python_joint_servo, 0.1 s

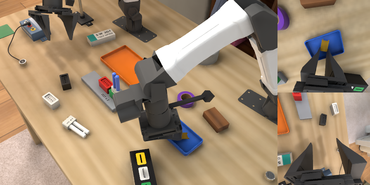R joints -23 -4 119 48 64 73, 377 -310 918, 41 30 -86, 91 -9 40, 75. L joints 28 30 93 67 91 -8, 336 163 820, -13 8 -99, 58 82 -1, 21. Camera 726 409 1473, -47 -49 -73, -72 70 0
right.servo_j([-0.396, -0.076, 2.074, 0.845, 1.115, 1.272])
right.gripper.move(0.075)
left.servo_j([0.484, 0.517, 1.618, 1.164, 1.580, -0.132])
left.gripper.move(0.021)

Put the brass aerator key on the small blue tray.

left.servo_j([0.484, 0.522, 1.617, 1.160, 1.580, -0.132])
left.gripper.move(0.036)
